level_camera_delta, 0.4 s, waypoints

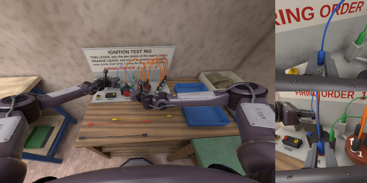R -36 482 448, -44 42 79, 88 0 48, 13. L -176 522 621, 41 41 81, 89 0 -45, 13. Base. Head -3 48. Camera 646, 0 74 67, 100 0 0

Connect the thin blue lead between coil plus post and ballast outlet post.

R499500501500500500487 L499497501499499500487 B501500499
